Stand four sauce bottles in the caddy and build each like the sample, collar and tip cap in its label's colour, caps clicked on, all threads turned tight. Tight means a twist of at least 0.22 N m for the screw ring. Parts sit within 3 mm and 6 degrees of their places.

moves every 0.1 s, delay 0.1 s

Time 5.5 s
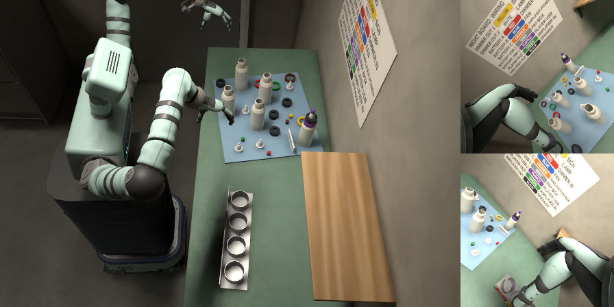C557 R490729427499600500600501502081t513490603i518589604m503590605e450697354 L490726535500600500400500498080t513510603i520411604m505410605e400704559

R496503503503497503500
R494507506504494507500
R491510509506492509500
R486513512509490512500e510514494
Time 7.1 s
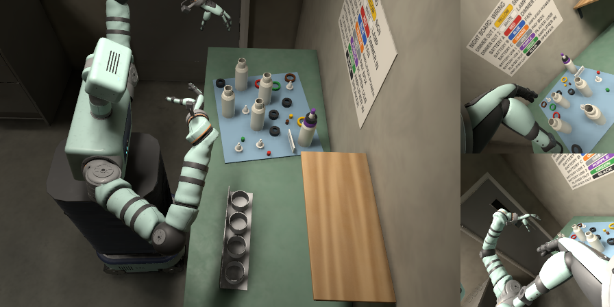C557 R467709440425488565562521576081t513490603i518589604m503590605e458745332 L490726534500600500400500498080t513510603i520411604m505410605e400704559

R550465441536518542500e476544477
R556477431532517548500e472540478
R556490425530514552500e468533479
R551505424529511554500e465527480
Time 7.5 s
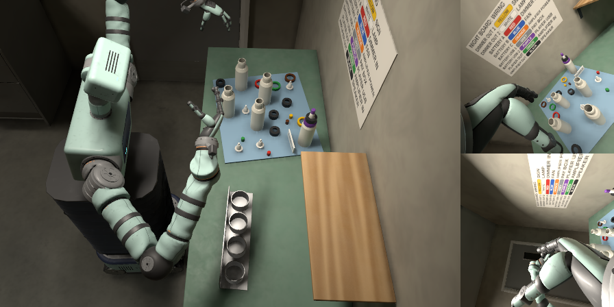C557 R491694412474420554567526570081t513490603i518589604m503590605e445761321 L490726534500600500400500498080t513510603i520411604m505410605e400704559

R544520428527509553500
R535534433524508552500e462517484
R524544441522507551500e461511486
R514553451520505550500e464508489
